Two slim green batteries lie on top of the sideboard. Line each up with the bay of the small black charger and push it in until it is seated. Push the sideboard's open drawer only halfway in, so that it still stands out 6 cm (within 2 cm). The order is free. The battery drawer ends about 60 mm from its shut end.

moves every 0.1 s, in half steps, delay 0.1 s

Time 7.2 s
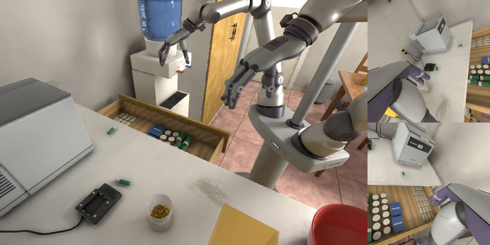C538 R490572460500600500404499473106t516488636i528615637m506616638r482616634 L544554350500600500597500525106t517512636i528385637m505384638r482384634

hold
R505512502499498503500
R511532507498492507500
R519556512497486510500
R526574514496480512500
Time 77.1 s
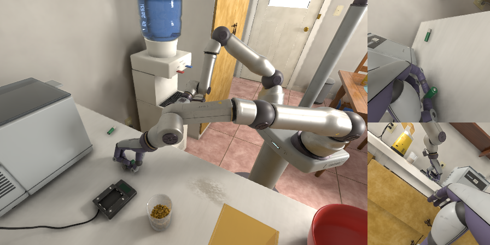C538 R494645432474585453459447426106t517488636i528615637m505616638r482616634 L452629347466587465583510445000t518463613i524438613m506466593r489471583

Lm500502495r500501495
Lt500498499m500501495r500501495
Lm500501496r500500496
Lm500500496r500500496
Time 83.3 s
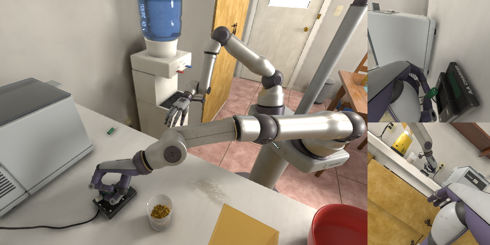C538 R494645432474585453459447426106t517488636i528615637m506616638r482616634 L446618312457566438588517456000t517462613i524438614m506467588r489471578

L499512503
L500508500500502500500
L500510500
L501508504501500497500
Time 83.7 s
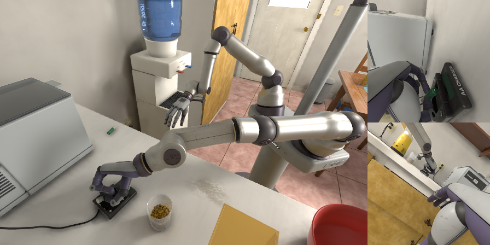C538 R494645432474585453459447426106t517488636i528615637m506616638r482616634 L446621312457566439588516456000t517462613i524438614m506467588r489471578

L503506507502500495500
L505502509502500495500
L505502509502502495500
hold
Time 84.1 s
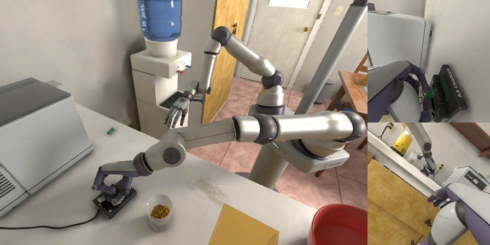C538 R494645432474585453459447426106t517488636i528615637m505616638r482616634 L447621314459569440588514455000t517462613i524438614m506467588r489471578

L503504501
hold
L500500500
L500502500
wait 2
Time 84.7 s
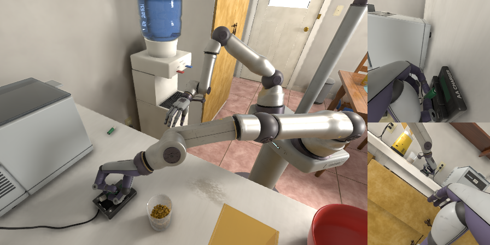C538 R494645432474585453459447426106t517488636i528615637m506616638r482616634 L447621314459569440588514455000t517462613i524438614m506467588r489471578

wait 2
Lt501498498
Lm500500499r500500499
Lt501497498m500500498r500500498
Li500503499m500501497r500500497
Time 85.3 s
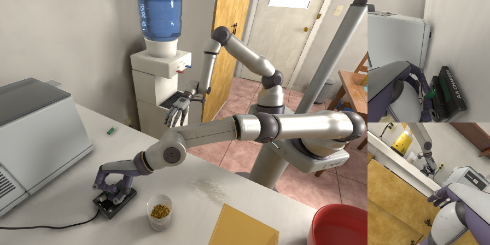C538 R494645432474585453459447426106t517488636i528615637m505616638r482616634 L447621314459569440588514455000t518462613i524438614m506467587r489471578

Li500503498m500501497r500500497
Lm500501497r500500497
Lt500498498i500502499m500500499r500500499
Lt500500499i500500501m500499501r500500501
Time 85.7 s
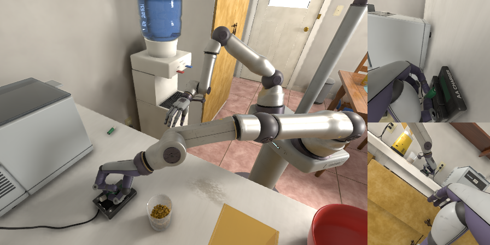C538 R494645432474585453459447426106t517488636i528615637m506616638r482616634 L447622314459569440588514455000t518462614i524438614m505468584r489471574

Lt500501500i500499500m500499502r500500502
Lt500502500i500498500
Lt500503500i500497500
L500502500t500503500i500496500
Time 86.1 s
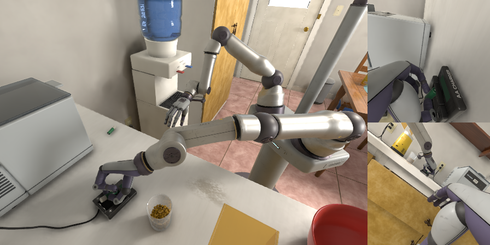C538 R494645432474585453459447426106t517488636i528615637m505616638r482616634 L447622314459569440588514455000t518463613i524437613m505467585r489471576

Lt500504501i501493501m500499505r500500505
Lt500504501i501492501m500498508r500499508
Lt500503500m500498509r500499509
Lt500502499i501496501m500498508r500499507
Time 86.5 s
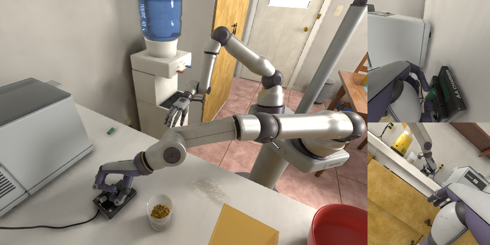C538 R494645432474585453459447426106t517488636i528615637m505616638r482616634 L447622314459569440588514455003t517468614i525431613m505466591r489471581

L498496494499498503500t500500499i500499501m500498506r500499505
L494486485498498505500t500497499i500501500m500499503r500499502
L493476481496498508500t500495498i499504498m500501496r500501496
L494474483497498510500t500496499m500502495
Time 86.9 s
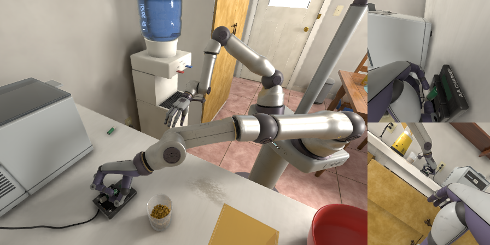C538 R494645432474585453459447426106t517488636i528615637m505616638r482616634 L446620312458567439588516456004t517467613i525429614m506464598r489470587

L493480488496498508500t500501500i500501500m500499501r500500502
Lt500502501m500499503r500499504
Lt500499500i500501500m500500499r500500499
Lt500501500i500500501m500500502r500499502
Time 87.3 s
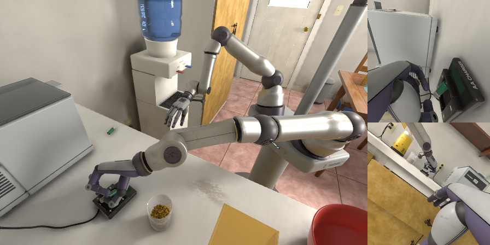C538 R494645432474585453459447426106t517488636i528615637m505616638r482616634 L445616310456564437588518457002t517466612i525431613m505464597r489470587

Lt500501500
Li500499501m500499503r500499503
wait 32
Lt500498500i500502500
Lt500495500i499505500
hold
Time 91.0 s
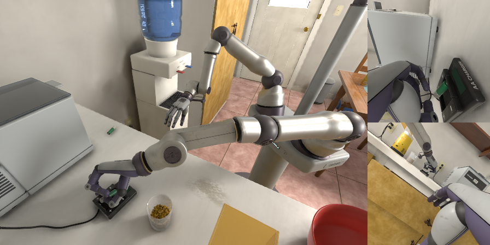C538 R494645432474585453459447426106t517488636i528615637m505616638r482616634 L445616310456564437588518457000t517465613i525433614m506464599r489469588

Li499505500
Lt500498500i499505500
Li500505500
Lt500498500i499505500
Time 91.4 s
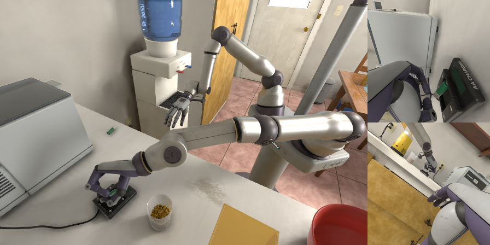C538 R494645432474585453459447426106t517488636i528615637m505616638r482616634 L445616310456564437588518457000t517461613i524440614m505464599r489469588

Lt500497500i499505500
Lt500496500
Lt500496500
Lt500496500
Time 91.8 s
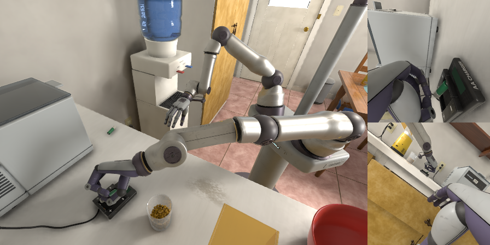C538 R494645432474585453459447426106t517488636i528615637m505616638r482616634 L445616310456564437588518457000t517458613i523444614m505464599r489469588

L499504496
L498508494501500502500t500497500
L497510493t500497499
L498510494
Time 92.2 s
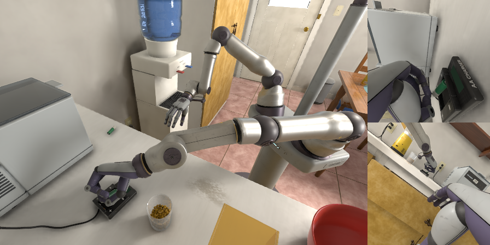C538 R494645432474585453459447426106t517488636i528615637m505616638r482616634 L445617309455564437588519457000t517456614i523444615m505464598r489469588

L499512496t501500498i500503498m500501498r500501498
L499516498m500502495r500501495
L499520498i500502499m500502495r500502495
L499522498t500499499m500502495r500501495
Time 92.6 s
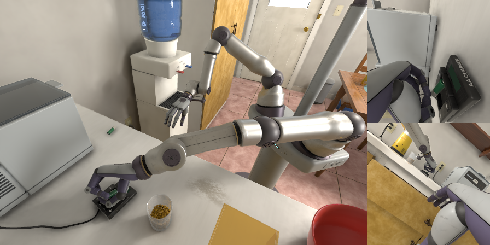C538 R495645432474585453459447426106t517488636i528615637m506616638r482616634 L445619308455564437588520457000t517457612i523446613m506465594r489470584

L499522498m500501495r500501496
L499520498m500501496r500500496
L500520500
L500522500r500500498
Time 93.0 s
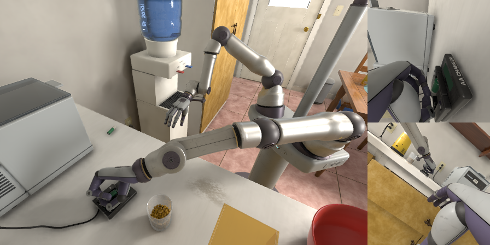C538 R495645432474585453459447426106t517488636i528615637m505616638r482616634 L445621308455564438588520457000t517457612i523446613m505467590r489471580

L500524500m500500499
L500528500t500499500i500500501
L500534500
L501538502500500496500
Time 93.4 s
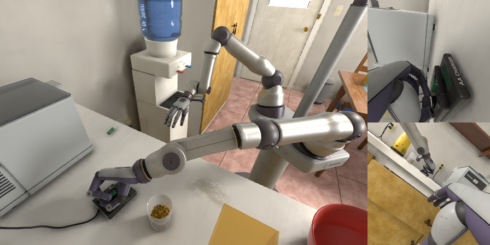C538 R495644432474585453459447426106t517488636i528615637m506616638r482616634 L445621308454563438588521457000t517457612i523446611m506466589r489471579

L499500498500500500500
L501500497499500498500
hold
hold
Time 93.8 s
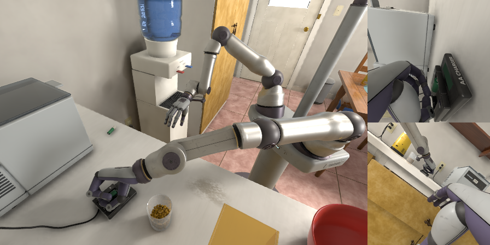C538 R494645432474585453459447426106t517488636i528615637m506616638r482616634 L445621308454564438588520456000t517457613i523445613m505466589r489471579

L498502501
hold
hold
hold
L500502500
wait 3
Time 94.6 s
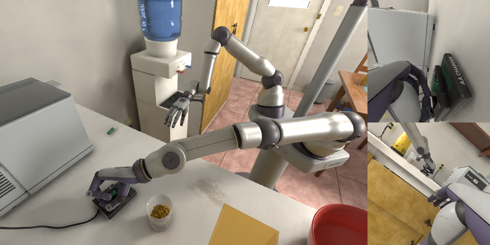C538 R494645432474585453459447426106t517488636i528615637m506616638r482616634 L445621308454564438588520456000t517457613i523446613m505466589r489471579

L505496507500500494500
L510490515503500490500t500500499i500498500m500499504r500500503
L512482521503502490500t500505500i501491500m500498508r500499508
L510480522504502492500t500511501i501484500m500497509r500498509
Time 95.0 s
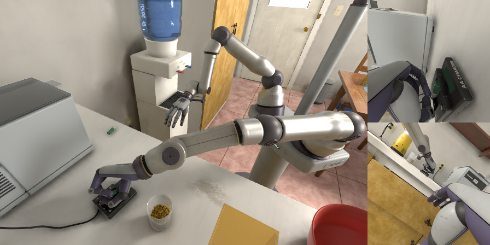C538 R494645432474585453459447426106t517488636i528615637m506616638r482616634 L447619311458567439588516456000t517458612i524443613m505466592r489471582

L510484515504502492500t501511501i502485501
L509492512t501509502
Lt501504500
L501498504
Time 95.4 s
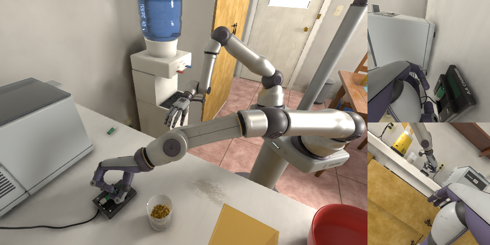C538 R494645432474585453459447426106t517488636i528615637m505616638r482616634 L448617314459569440588514455008t517470614i525428614m506463598r489469588

hold
hold
hold
hold
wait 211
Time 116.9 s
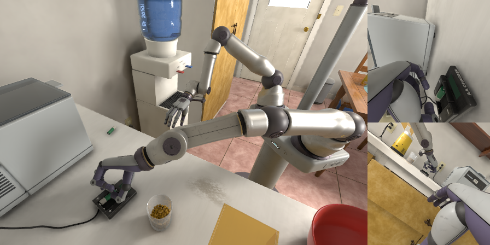C538 R494645432474585453459447426106t517488636i528615637m505616638r482616634 L448617314459569440588513455008t518470613i525428614m506463598r489469588

hold
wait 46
L499488513502498499500
L495478532506498500500
L491480561515498501500
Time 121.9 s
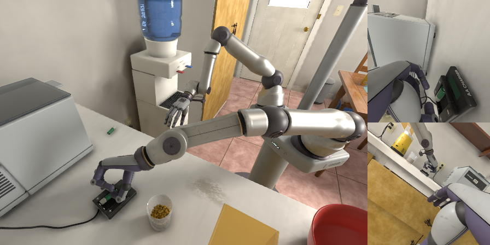C538 R494645432474585453459447426106t517488636i528615637m506616638r482616634 L448615316460570441589514456008t518470613i525428614m505463598r489469588

L487492584526498501500
L486496599529498502500
L487496601529496502500
L489494602529496502500
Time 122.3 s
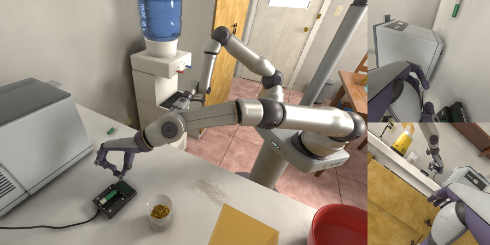C538 R494645432474585453459447426106t517488636i528615637m506616638r482616634 L445613335460579454589523461008t518470613i525428614m505463598r489469588

L489496602529496504500
L490496600529496504500
L490496600529496504500
L490494600529496504500
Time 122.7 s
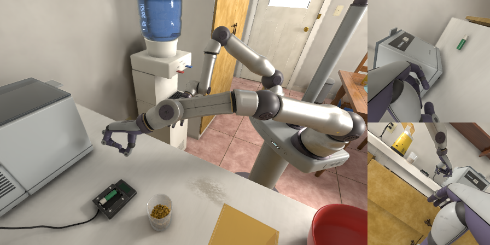C538 R494645432474585453459447426106t517488636i528615637m505616638r482616634 L443613358459587470590532470008t518470613i525428614m506463598r489469588

L490494600529496504500
L491496602527496505500
L491496602527496505500
L491494595527496505500
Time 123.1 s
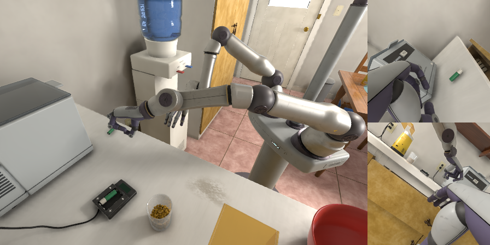C538 R494645432474585453459447426106t517488636i528615637m505616638r482616634 L441612381458590488590540481008t518470613i525428614m505463598r489469588

L492494586527496503500
L496498568520498503500
L497498544513498501500
L498498522507500502500
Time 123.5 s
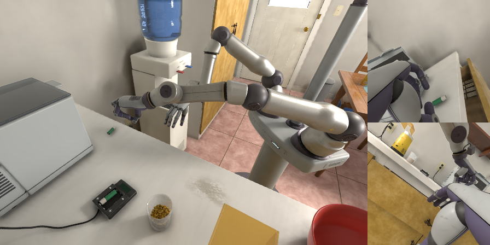C538 R494645432474585453459447426106t517488636i528615637m506616638r482616634 L439611398456590503589544491008t518470613i525428614m506463598r489469588

hold
L499500498500500500500
L500500500
hold
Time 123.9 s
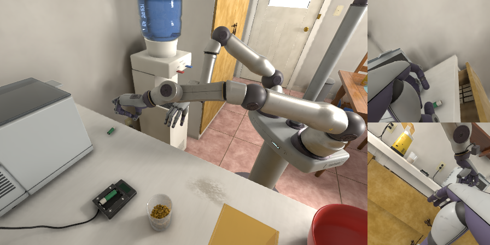C538 R494645432474585453459447426106t517488636i528615637m506616638r482616634 L439610400456589504589545492008t518470613i525428614m505463598r489469588

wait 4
Li500499501
Lt513496505i501486509m500495510r500499503
Lt538477504i504456514m500467536r500491522
Lt552458496i507427498m500406538r496439547
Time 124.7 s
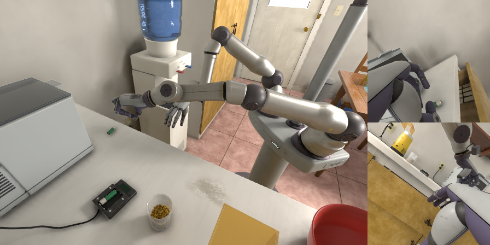C538 R494645432474585453459447426106t517488636i528615637m506616638r482616634 L439610400456590504589545492015t532465618i526412625m506456612r489468594

Lt544444481i507429480m500378503r491392530
Lt522453477i505456477m500399474r489383492
Lt505471483i502483485r493427474
Li501493492m500483482r497472479
